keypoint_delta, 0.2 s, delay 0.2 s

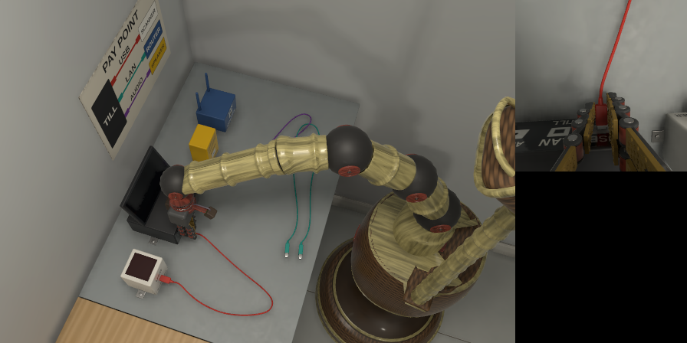R -206 1352 528, -1 100 -5, -31 -5 -95, 16. Camera 1408, -1 88 47, 100 1 0

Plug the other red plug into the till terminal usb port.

R493500502494499495498500509
